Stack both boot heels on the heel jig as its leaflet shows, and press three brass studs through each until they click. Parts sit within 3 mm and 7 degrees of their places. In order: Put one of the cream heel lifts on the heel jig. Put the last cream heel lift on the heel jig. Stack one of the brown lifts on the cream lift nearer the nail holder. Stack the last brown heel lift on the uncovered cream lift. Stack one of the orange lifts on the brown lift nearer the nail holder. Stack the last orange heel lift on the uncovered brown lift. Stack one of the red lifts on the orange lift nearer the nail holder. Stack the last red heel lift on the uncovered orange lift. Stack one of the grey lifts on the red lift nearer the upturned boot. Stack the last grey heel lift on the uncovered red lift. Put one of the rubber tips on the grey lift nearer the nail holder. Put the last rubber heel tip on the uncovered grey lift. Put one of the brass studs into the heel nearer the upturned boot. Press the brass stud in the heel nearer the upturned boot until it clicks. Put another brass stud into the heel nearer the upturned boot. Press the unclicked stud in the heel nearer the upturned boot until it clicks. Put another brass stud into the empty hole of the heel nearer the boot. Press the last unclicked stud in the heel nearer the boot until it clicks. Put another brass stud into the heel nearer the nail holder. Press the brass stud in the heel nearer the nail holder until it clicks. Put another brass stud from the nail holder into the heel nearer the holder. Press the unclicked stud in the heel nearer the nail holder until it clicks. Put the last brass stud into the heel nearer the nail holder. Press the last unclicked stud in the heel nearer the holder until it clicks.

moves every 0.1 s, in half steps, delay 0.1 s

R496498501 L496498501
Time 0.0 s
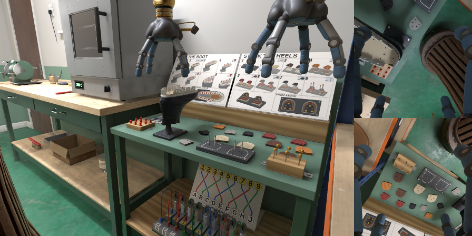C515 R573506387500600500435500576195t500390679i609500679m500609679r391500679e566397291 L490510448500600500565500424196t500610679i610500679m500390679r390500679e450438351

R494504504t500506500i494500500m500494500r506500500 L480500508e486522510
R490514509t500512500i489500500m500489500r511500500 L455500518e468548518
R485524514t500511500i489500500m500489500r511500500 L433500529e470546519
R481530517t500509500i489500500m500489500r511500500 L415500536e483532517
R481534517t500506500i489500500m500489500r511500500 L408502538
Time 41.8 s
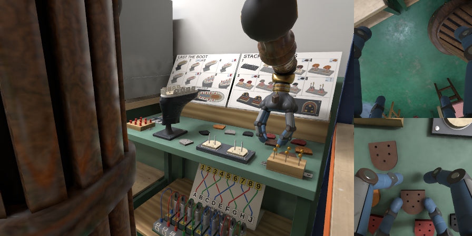C515 R594573436486597478478519596061t500462679i540500679m503542680r458497680e549477366 L389511451500600500596500471196t500610679i610500679m500390679r390500679e457468378

Rt500499499i498500498m496494497r506504497
Rt500497498i500500497m495494496r506505496
hold
Ri500500499
hold
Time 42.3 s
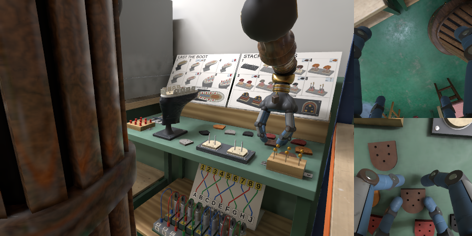C515 R593573436486597478478519596057t500464677i534500676m505541679r459495679e549477366 L389511451500600500596500471196t500610679i610500679m500390679r390500679e457468378

hold
hold
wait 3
R491482495
R479466486500502500500
R448456469
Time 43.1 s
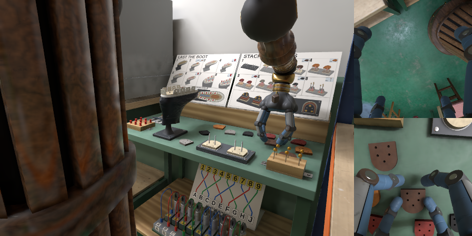C515 R593572435486597478478519596057t500464677i534500676m505541679r459495679e548478366 L389511452500600500596500471196t500610679i610500679m500390679r390500679e457468378

R419454451500504500500
R401456440499506498500
R398460437
R398464437497504500500
R399468439497504500500
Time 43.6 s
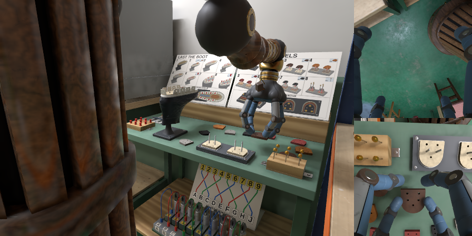C515 R573560423486597480481518597057t500464677i534500676m505541679r459495679e520485353 L388511451500600500596500471196t500610679i610500679m500390679r390500679e457468378

R406478441497504500500e379494475
R420488449497504500500e397490481
R448498469
R477506487
R494506495
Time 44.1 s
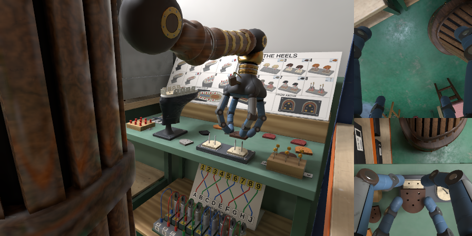C515 R551555409486597480485518597057t500464677i534500676m505541679r459495679e490484347 L388511451500600500596500471196t500610679i610500679m500390679r390500679e457468378

hold
R499500498
hold
hold
hold
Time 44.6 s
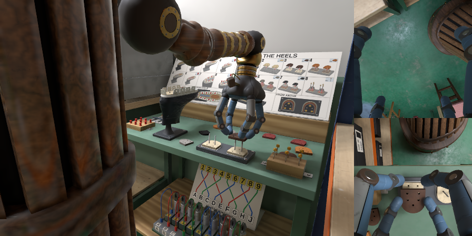C515 R550556409486597479485519597057t500464677i534500676m505541679r459495679e490484347 L389511452500600500596500471196t500610679i610500679m500390679r390500679e457468378

hold
R499502496503500498500
R501506494505500496500
R499508496
R499508498
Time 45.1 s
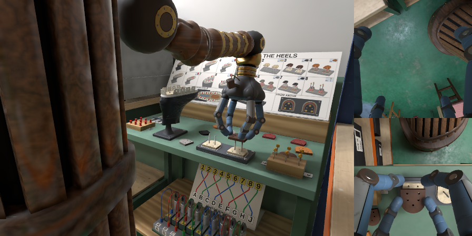C515 R550557409487597481485517597057t500464677i534500676m505541679r459495679e488484346 L389511452500600500596500471196t500610679i610500679m500390679r390500679e457468378

R499508498
R500510497
R500512497
R499512498
R499516498
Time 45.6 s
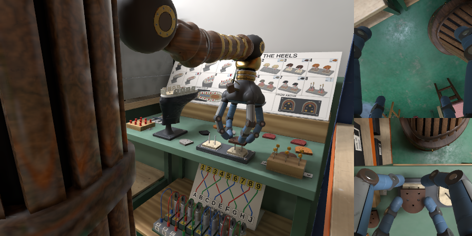C515 R550560408487597481485517597057t500464677i534500676m505541679r459495679e488484346 L389511452500600500596500471196t500610679i610500679m500390679r390500679e457468378

R499522498
R499524498
R499522498
R499516498
R499510498
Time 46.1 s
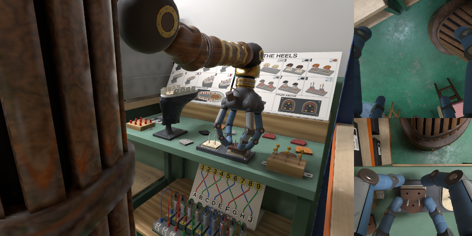C515 R550566408487597481485517597057t500464677i534500676m505541679r459496679e489484346 L389511452500600500596500471196t500610679i610500679m500390679r390500679e457468378

R499504498
Rm496494498r507504498
Rt500495501i505500501m496498499r502504499
Rt500487502i514500502m496507500r492504500
Rt500482502i520500502m496513500r486504500
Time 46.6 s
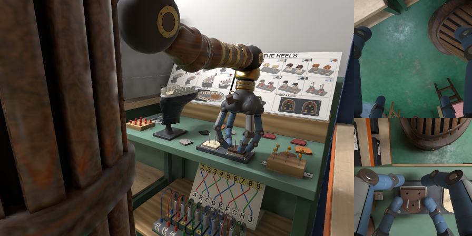C515 R550568408487597481485517597059t500463677i535500677m505541679r459496679e490484346 L389511451500600500596500471196t500610679i610500679m500390679r390500679e457468378

Rt500486501m496514500r486504500
Ri510500501r491501500
Rm499504500
Rr499500500
hold
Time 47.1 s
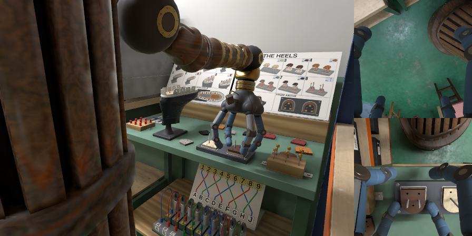C515 R550568408487597481485517597091t500445679i555500679m500556679r444500679e490484346 L389511451500600500596500471196t500610679i610500679m500390679r390500679e457468378

hold
hold
hold
R499500498
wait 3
R506486501503494500500
R515472506504486499500
R533466517507470499500
R552466525510452500500
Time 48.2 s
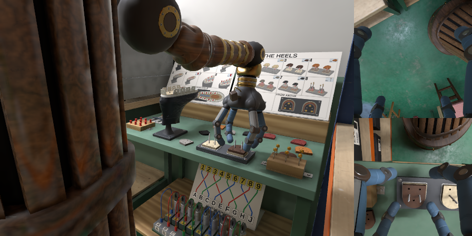C515 R553564410489598482477515596091t500445679i555500679m500556679r444500679e490484346 L388511451500600500596500471196t500610679i610500679m500390679r390500679e457468378

R562470528513442500500
R565478528513438500500
R566486527512436499500
R567494524513438497500
R563498522513438497500
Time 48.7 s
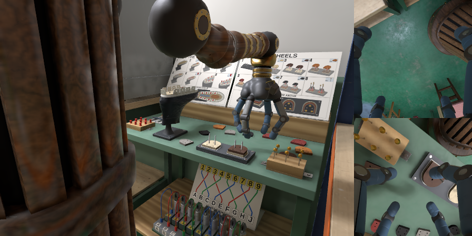C515 R571558418497599490428505569091t500445679i555500679m500556679r444500679e503486347 L389511452500600500596500471196t500610679i610500679m500390679r390500679e457468378

R562502518513436497500
R561506513514436495500
R559508507512438493500
R557512501511438491500
R554516494513438490500
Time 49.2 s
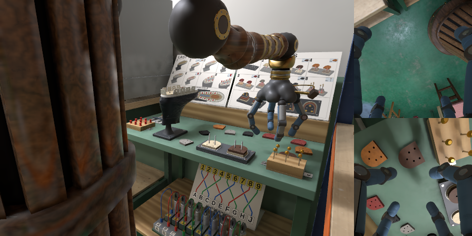C515 R589560423503600501401503515091t500445679i555500679m500556679r444500679e512486349 L389511451500600500596500471196t500610679i610500679m500390679r390500679e457468378

R549520485514442489500
R544522478514450489500
R527520482511468491500
R509518485506486495500
hold
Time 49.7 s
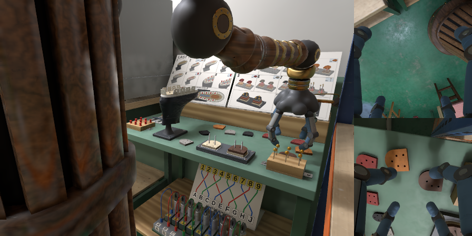C515 R601566420507599514405511472091t500445679i555500679m500556679r444500679e513486348 L389511451500600500596500471196t500610679i610500679m500390679r390500679e457468378

hold
R497498500500500497500
hold
R499498498
R499500498
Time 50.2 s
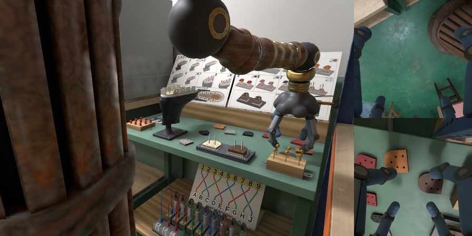C515 R601567420508599515405512471091t500445679i555500679m500556679r444500679e511486348 L389511451500600500596500471196t500610679i610500679m500390679r390500679e457468378

R499512498
R497524500
R497526500
R498520497t500503500i497500500m500497500r503500500
R496512495t500509500i491500500m500492500r509500500
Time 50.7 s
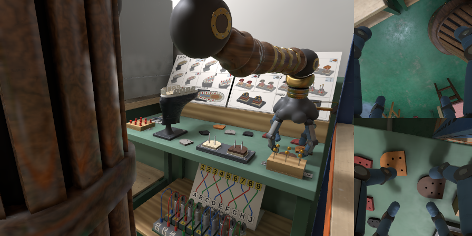C515 R601572420508599515405512471091t500445679i555500679m500556679r444500679e512486348 L389511451500600500596500471196t500610679i610500679m500390679r390500679e457468378

R495504494t500512500i488500500m500488500r512500500
R494500492t500512500i487500500m500488500r512500500
R495498494t500512500i487500500m500488500r513500500
Rt500512500i487501500m501488500r513500500
Rt500505500i497502499m502498500r505500500
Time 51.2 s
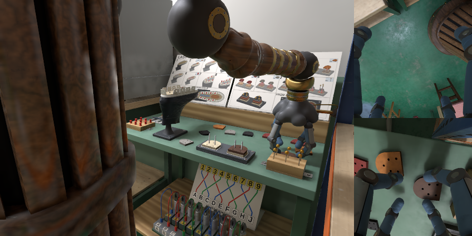C515 R600573418508599515405512471062t500462679i542497680m497544680r460500679e511486348 L389511451500600500596500471196t500610679i610500679m500390679r390500679e457468378

Rt500500499i494503497m503494497r502500498
Ri494504496r500500498
Rt500499499
Rt500500499r500500499
Rm504494498
hold
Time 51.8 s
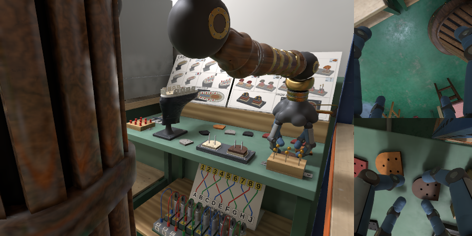C515 R600574419508599515405512471058t500465677i541496679m496543679r465500677e511486348 L389511451500600500596500471196t500610679i610500679m500390679r390500679e457468378

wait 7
Re508500494
hold
R497498500
hold
Re508500494
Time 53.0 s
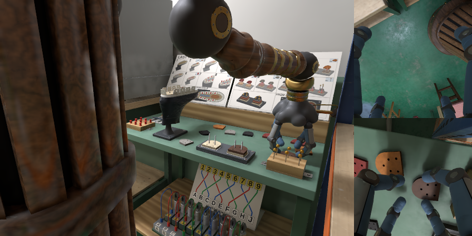C515 R600574419508599515405512471058t500465677i541496679m496543679r465500677e512486347 L389511451500600500596500471196t500610679i610500679m500390679r390500679e457468378

hold
hold
hold
R494486499e505500494
R485472504
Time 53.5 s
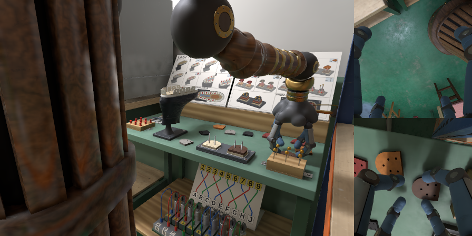C515 R600574419508599515405512471058t500465677i541496679m496543679r465500677e512486346 L389511451500600500596500471196t500610679i610500679m500390679r390500679e457468378

R458458517500502500500
R430452527498506501500
R403454532498508501500
R389458536500508500500
R382462534500508500500
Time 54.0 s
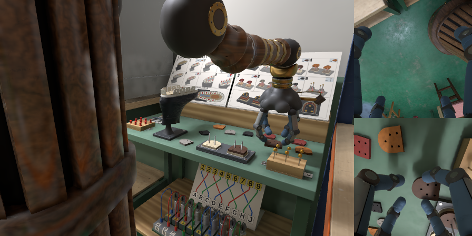C515 R586563424509599514404512475058t500465677i541496679m496543679r465500677e507486340 L389511451500600500596500471196t500610679i610500679m500390679r390500679e457468378

R379464533498510501500
R377470527501510502500
R376476523501508502500
R383490515501508502500e470494475
R396502510501508502500
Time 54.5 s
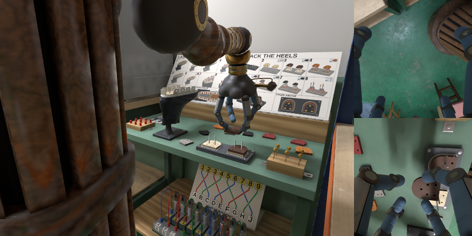C515 R554554432511599514402513484058t500465677i541496679m496543679r465500677e499484330 L389511452500600500596500471196t500610679i610500679m500390679r390500679e457468378

R432510504
R471512502501502502500
R494508499
hold
hold
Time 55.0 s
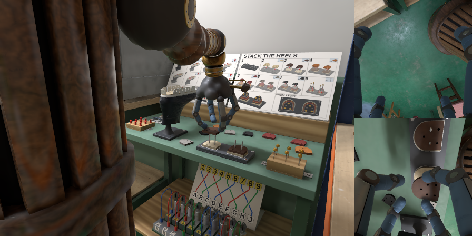C515 R538556434511598514401513488058t500465677i541496679m496543679r465500677e495483326 L388511452500600500596500471196t500610679i610500679m500390679r390500679e457468378

hold
hold
hold
R499502498
R499506498
R500508500500498500500
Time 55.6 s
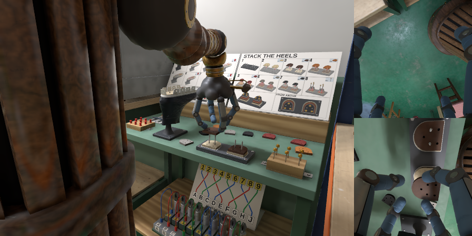C515 R538557434511598514401512488058t500465677i541496679m496543679r465500677e495483326 L388511451500600500596500471196t500610679i610500679m500390679r390500679e457468378

R500508500
R499508498
R499508498
R499510498
R499514498
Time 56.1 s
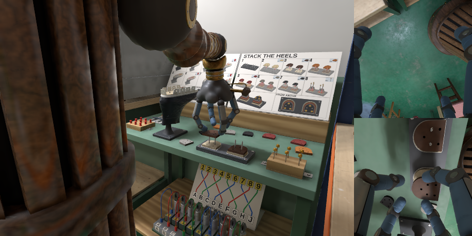C515 R538559434510599514402512487058t500465677i541496679m496543679r465500677e495483327 L389511452500600500596500471196t500610679i610500679m500390679r390500679e457468378

R499518498
R499522498
R499524498
R499520498
R499516498
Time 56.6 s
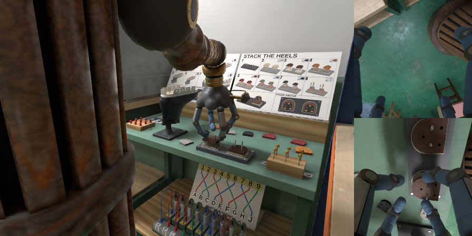C515 R538565434510599514402512487058t500465677i541496679m496543679r465500677e496483327 L389511452500600500596500471196t500610679i610500679m500390679r390500679e457468378

R499510498
R499504498
hold
Rt500495501i499504499m504498499r495500501
Rt500486502i508504500m504507500r486500502
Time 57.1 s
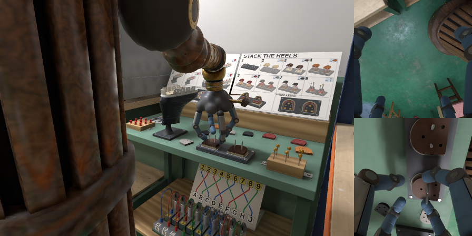C515 R539568434510599514402512487058t500465677i541496679m496543679r465500677e496484327 L389511451500600500596500471196t500610679i610500679m500390679r390500679e457468378

Rt500482501i514504500m504512500r481500502
Rt500485500i514503500m503512500r484500501
Rt500492500i509500500
Ri503500500
Rm500501500
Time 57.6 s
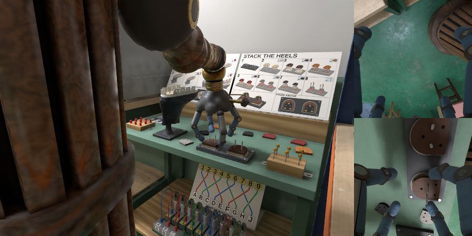C515 R538568434510599514402512487090t500445679i555500679m500555679r446500679e496484327 L389511451500600500596500471196t500610679i610500679m500390679r390500679e457468378

hold
hold
R504486502501504502500
R515474506501510502500
R539468515502524503500
R566468523505538506500t500503500i498500500m500497500r502500500
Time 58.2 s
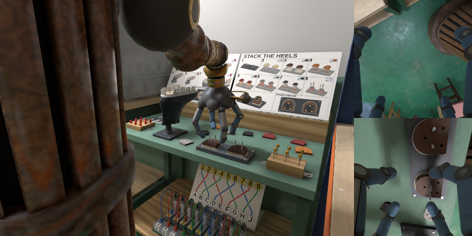C515 R541564435510598514401511493091t500444679i555500679m500556679r445500679e496484328 L388511451500600500596500471196t500610679i610500679m500390679r390500679e457468378

R588476518506544508500t500503499i495500499m500496499r504500499
R599488510509546508500t500502500i498500500m500498500r502500500
R604496500509548508500t500502499i496500499m500497499r503500499
R605498492509546508500t500500501i501500500m500500501r500500501
R604500490508546507500
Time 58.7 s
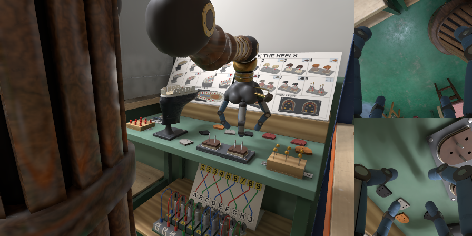C515 R567561439509598517407502537085t500448678i552500678m500552678r448500678e503485338 L389511452500600500596500471196t500610679i610500679m500390679r390500679e457468378

R603502489509546505500
R604502487509546505500
R603504486509546508500
R603504483509544508500
R602504482509544508500
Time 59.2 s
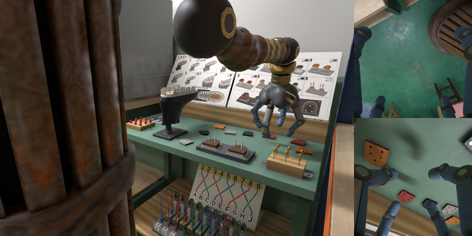C515 R596562436509597521432491573086t500447679i553500678m500553679r447500679e514486348 L389511451500600500596500471196t500610679i610500679m500390679r390500679e457468378

R601506483509544508500
R593510483508542507500
R563514487505528504500
R531514491504514502500
R509508495
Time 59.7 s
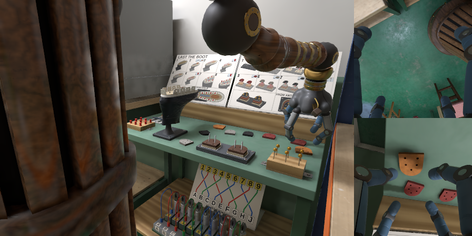C515 R620566432510597524462481590086t500447679i553500678m500553679r447500679e527484356 L389511451500600500596500471196t500610679i610500679m500390679r390500679e457468378

hold
R496498498499500498500
hold
R497500500
R497512500
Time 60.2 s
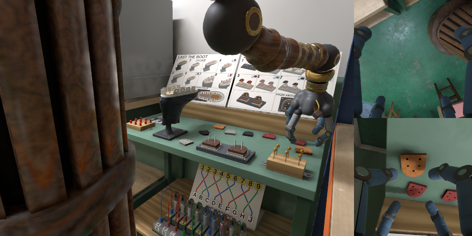C515 R620567432510597524463481591086t500447679i553500678m500553679r447500679e528484356 L389511451500600500596500471196t500610679i610500679m500390679r390500679e457468378

R496524501499500498500
R494526499
R496520498t500504500i498500501m500496500r504500500
R496512495t500510500i492500501m500491500r509500500
R496504495t500513499i488500500m500487499r513500499
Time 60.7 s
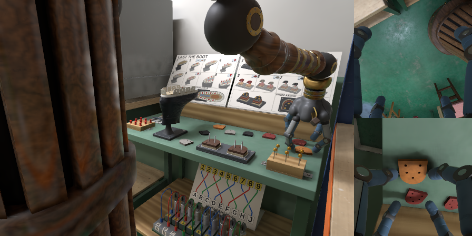C515 R620573432510597523463482591082t500449679i552500679m500551679r449500679e528484357 L389511451500600500596500471196t500610679i610500679m500390679r390500679e457468378

R495500494t500513500i487500500m500487500r513500500
R495498494t500513500i487500500m500487500r513500500
Rt500513500i486499499m500488500r512500500
R498502497t500502499i495497498m500498499r504500499
Rt500504497i492495496m500497498r502500498
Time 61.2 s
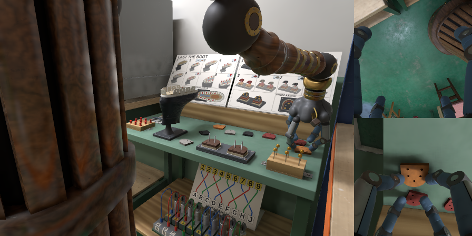C515 R620573431511597523463482591048t500465681i541506681m500533679r467500679e528484356 L389511451500600500596500471196t500610679i610500679m500390679r390500679e457468378

Ri492494496m500498498r501500498
hold
Rm500499499
hold
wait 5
Re496498508
